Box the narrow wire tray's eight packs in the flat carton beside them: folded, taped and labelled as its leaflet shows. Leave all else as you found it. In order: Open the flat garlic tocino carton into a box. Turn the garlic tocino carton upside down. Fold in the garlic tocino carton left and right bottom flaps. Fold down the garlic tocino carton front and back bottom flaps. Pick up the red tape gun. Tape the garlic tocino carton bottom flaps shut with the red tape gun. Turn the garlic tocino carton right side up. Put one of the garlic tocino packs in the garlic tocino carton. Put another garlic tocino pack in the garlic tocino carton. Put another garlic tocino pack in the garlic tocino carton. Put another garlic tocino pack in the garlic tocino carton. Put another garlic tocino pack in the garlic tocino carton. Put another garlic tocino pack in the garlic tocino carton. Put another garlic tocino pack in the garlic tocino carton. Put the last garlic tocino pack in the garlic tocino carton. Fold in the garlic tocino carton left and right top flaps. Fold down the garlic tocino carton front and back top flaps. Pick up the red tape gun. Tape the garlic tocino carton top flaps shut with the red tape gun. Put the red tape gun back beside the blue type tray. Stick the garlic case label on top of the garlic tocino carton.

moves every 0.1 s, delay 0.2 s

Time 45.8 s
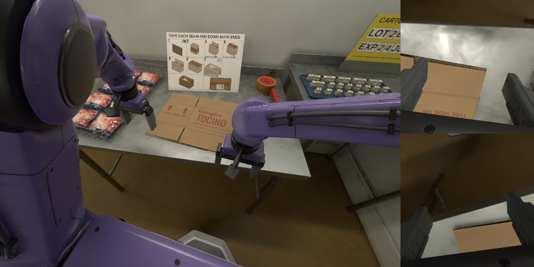C551 R525609305500600500404500529094e577513254 L443605347500600500404500528094e467510277 E517551

hold
E490502
E466505
E437510
E419512
E425511
E450508
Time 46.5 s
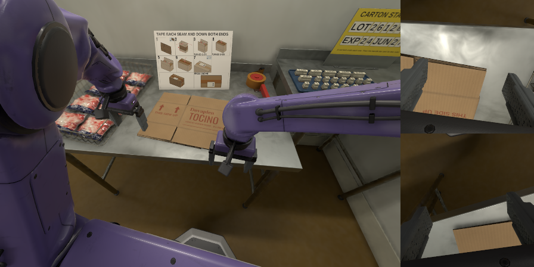C551 R520609307500600500403500523094e575512259 L436604343500600500403500522094e464509275 E513551

hold
hold
hold
hold
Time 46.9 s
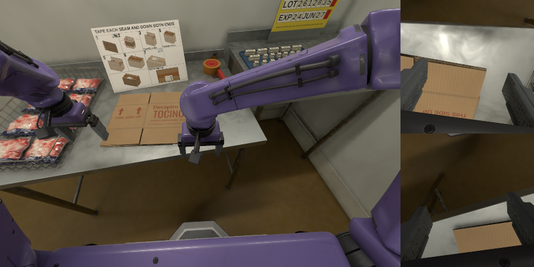C554 R498608311500600500400500494094e565512281 L407604322500600500400500494094e453509264 E497554

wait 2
R500499500 L500499500
R500496500e500496500 L500496500e500496500
R500490500e500490500 L500490500e500490500
R500483500e500482500 L500483500e500482500
R500476500e500476500 L500476500e500476500
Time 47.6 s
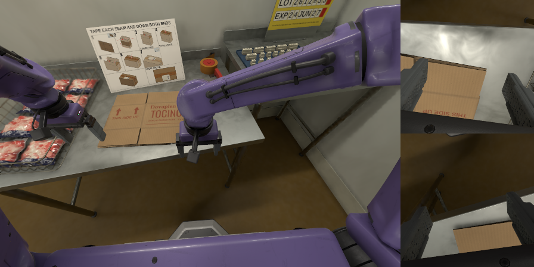C554 R497608311500600500400500493094e564512281 L406603321500600500400500493094e453509263 E496554

R500470500e501472499 L500469500e500472498
R500467500e501471498 L500467500e501471498
R500467500e502471498 L500467499e501471497
R500469499e501472499 L500470499e501472499
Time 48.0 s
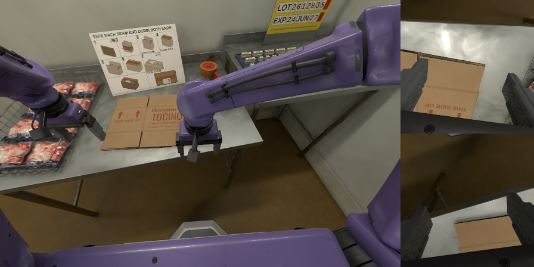C554 R497608311500600500400500493094e564510281 L406603321500600500400500493094e453507263 E496554

R500471500e500472499 L500471500e500472499
R500474500e500473500 L500474500e500473501
R500474500e500473500 L500474500e500473500
R500473500e500473500 L500474500e500473500
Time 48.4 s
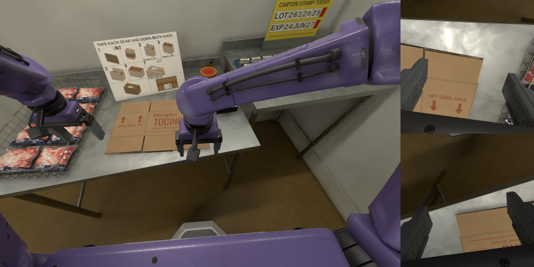C554 R497606311500600500400500493094e565510281 L406602321500600500400500493094e453507263 E496554

R500474500e500473500 L500474500e500473500
R500474500e500473500 L500474500e500473500
R500473500e500473500 L500473500e500473500
R500473500e500473500 L500473500e500473500
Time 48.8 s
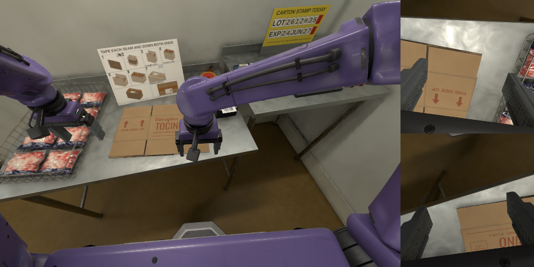C554 R497606311500600500400500493094e565510281 L406602321500600500400500493094e453507263 E496554

R500473500e500473500 L500473500e500473500
R500473499e500473500 L500473500e500473500
R500473499e500473500 L500473500e500473500
R500476500e499474501 L500476500e500473501
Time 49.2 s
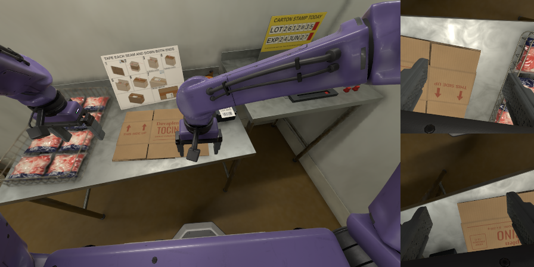C554 R497606311500600500400500493094e565511281 L406602321500600500400500493094e453508263 E496554

R500481500e498476503 L500481500e500475503
R500489500e498483503 L500488500e500483503
hold
L500498500
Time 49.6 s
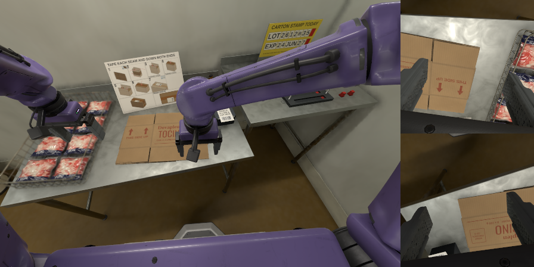C554 R497607311500600500400500493094e564511281 L406603321500600500400500492094e453509263 E496554

hold
hold
hold
Le492496496
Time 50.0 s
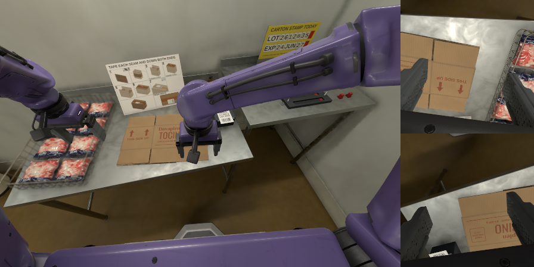C554 R497608311500600500400500493094e564512281 L406604321500600500400500493094e453509264 E496554

Le484493492
Le481492491
hold
R500499500
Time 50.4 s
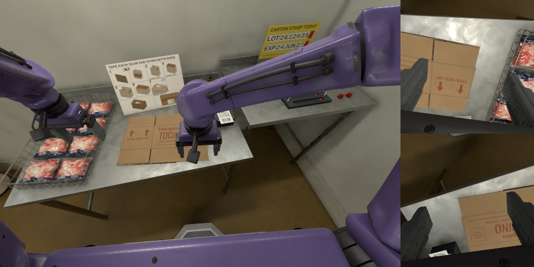C554 R497608311500600500400500493094e564512281 L406604321500600500400500492094e451508263 E496554

hold
hold
B500500501
B500500506
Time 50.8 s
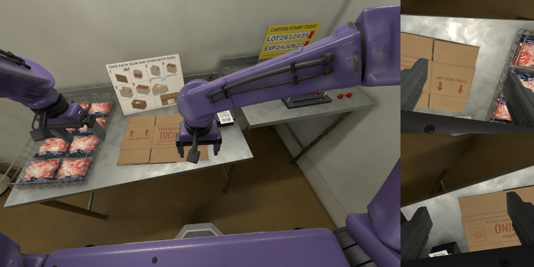C554 R497608311500600500400500493094e564512282 L406604321500600500400500493094e448507261 E496554

B500500514
B500500524
L499500499 B500500533
B500500542
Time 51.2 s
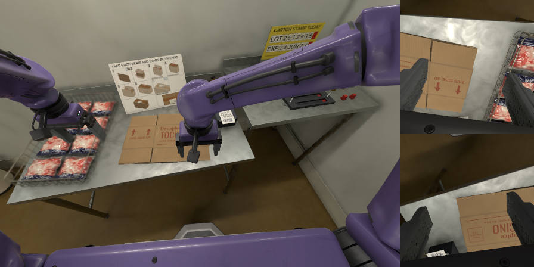C554 R497608311500600500400500493094e564512281 L406604321500600500400500493094e448507261 E496554

L499500499 B500500550
R499500499 B500500557
L499500499 B500500564
B500500570
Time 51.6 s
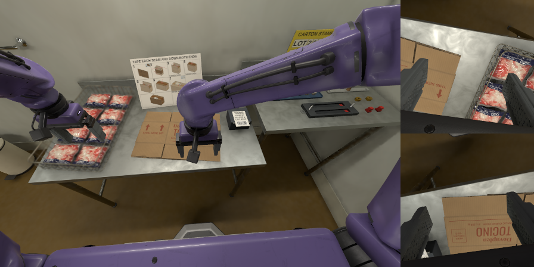C554 R497608311500600500400500493094e565512280 L406604321500600500400500493094e449507262 E496554

R499500500 B500500576
B500500580
B500500584
B500500586
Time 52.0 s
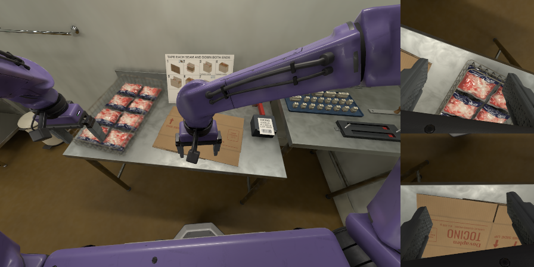C554 R497608311500600500400500493094e565512280 L406604320500600500400500493094e449507262 E496554

B500500588
R500499499 B500500589
B500500589
B500500588
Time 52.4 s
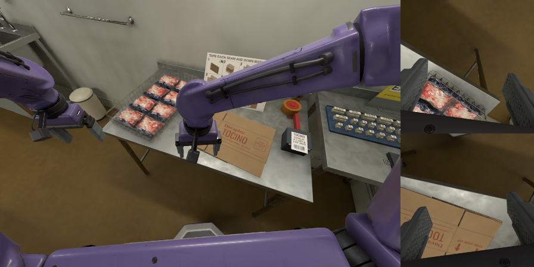C554 R497608311500600500400500493094e566512279 L406604320500600500400500493094e449507263 E496554

B500500585
L500499499 B500500582
B500500578
B500500573
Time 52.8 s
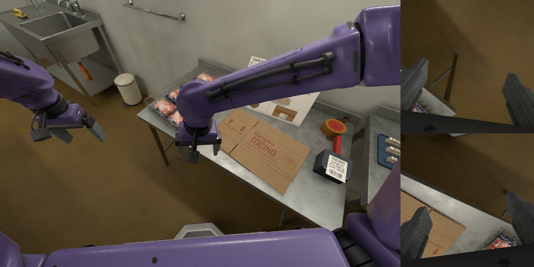C554 R497608311500600500400500493094e566512280 L406604320501600500400501493094e449507262 E496554

B500500566
L501500500 B500500559
B500500552
R501500500 B500500545
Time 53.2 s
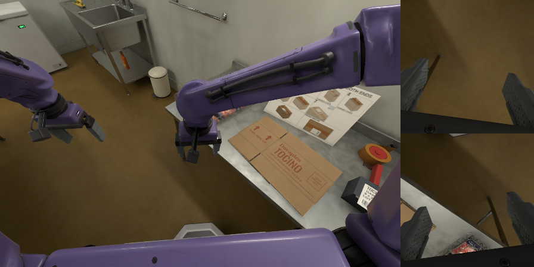C554 R497608311500600500400500493094e564512281 L406604320501600500400501493094e448506261 E496554

L501500501 B500500536
R501500500 B500500527
B500500517
R502500500 L502500501 B500500508
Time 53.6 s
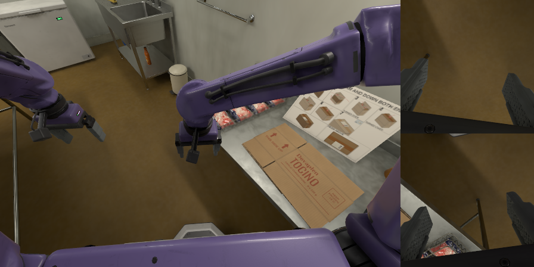C554 R497608311500600500400500493094e565512281 L406604320500600500400500493094e449507262 E496554

B506500502
B518500500
B534500499
B548500499
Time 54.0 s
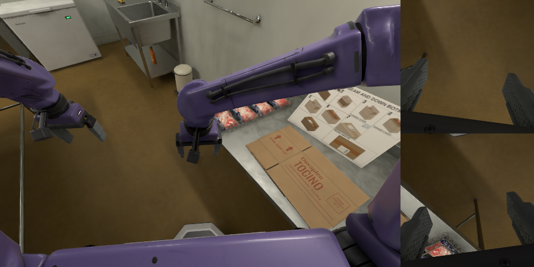C554 R497608311500600501400500493094e564512282 L406603321500600500400500493094e448507262 E496554

B557500499
B562500500
B562500500
B558500500
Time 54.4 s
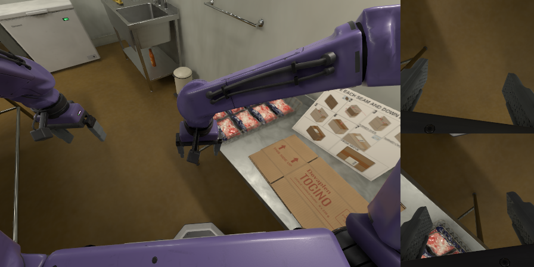C554 R497608311500600500400500493094e564511278 L406604321500600500400500493094e448507258 E496554

L500498497 B548500499
B536500499
B520500500
B507500498
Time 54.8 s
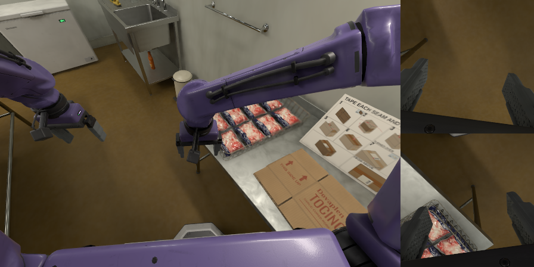C554 R497608310500600500400500493094e564511278 L406604320500600500400500493094e448507258 E496554

B500500492
B499500483
B499500473
B500500463
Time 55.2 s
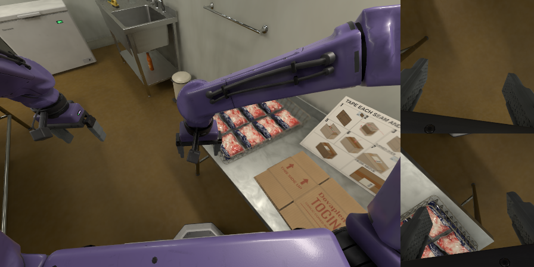C554 R497608311500600500400500493094e564512282 L406604321500600500400500493094e448507262 E496554

L502501504 B500500454
B501500446
R502499499 B500500439
R502499498 B500500432
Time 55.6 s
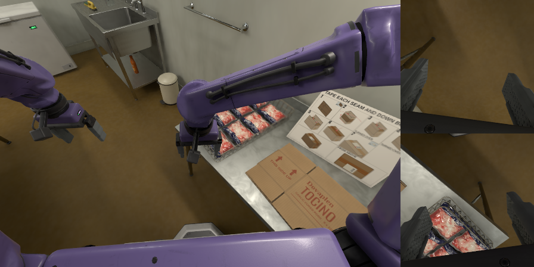C554 R497608310500600500400500493094e563511282 L406604321501600500400501493094e448507260 E496554

L501500500 B500500426
B500500421
B500500418
B500500415
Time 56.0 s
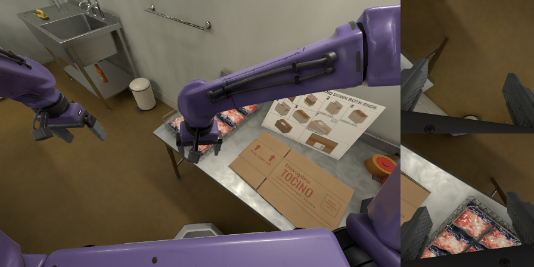C554 R497608311500600500400500493094e563512283 L407604321500600500400500493094e447507260 E496554

L501499499 B500500413
B500500411
B500500411
B500500413
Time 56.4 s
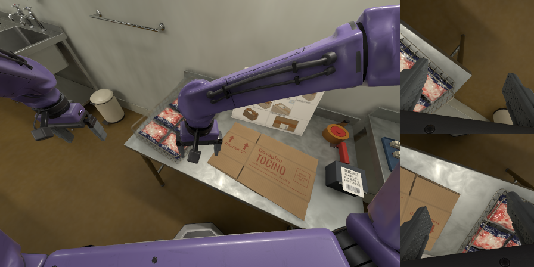C554 R497608311500600500400500493094e562512283 L407604321500600500400500493094e447507260 E496554

B500500416
B500500420
B500500424
B500500429
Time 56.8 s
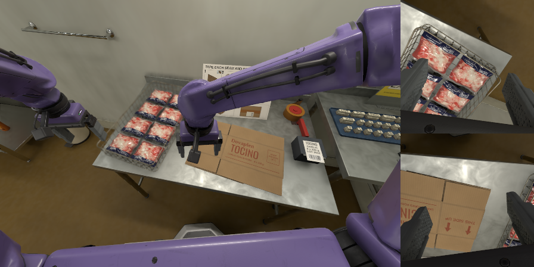C554 R497608311500600500400500493094e564512281 L407604321500600500400500493094e448507261 E496554

B500500435
B500500443
L499500499 B500500451
B500500460
